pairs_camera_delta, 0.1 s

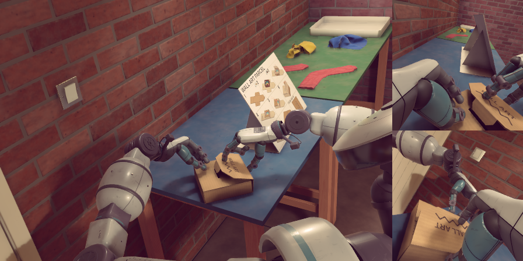R 145 110 1389, -36 78 50, -92 -38 -7, 48, tips 21 11 153, 22 105 155, 9 54 88. L 23 116 1402, 75 60 27, -13 54 -83, 9, tips 21 -43 153, 30 -73 154, 6 -73 154. Base. Camera 847, -13 -87 -47

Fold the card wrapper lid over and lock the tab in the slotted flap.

R: position x=+0 y=+2 z=+4 rotation rx=-0.2 ry=+0.1 rz=-0.1 grip=-1 thumb thumb_x=+1 thumb_y=+1 thumb_z=+0 index index_x=-1 index_y=+0 index_z=+0 middle middle_x=+0 middle_y=+0 middle_z=+2 | L: position x=+4 y=+15 z=+8 rotation rx=-1.4 ry=+0.4 rz=+0.1 grip=+7 thumb thumb_x=+0 thumb_y=+0 thumb_z=+0 index index_x=+0 index_y=-1 index_z=+0 middle middle_x=-2 middle_y=-12 middle_z=+6 | base forward=+0 left=+0 turn_left=+0.0
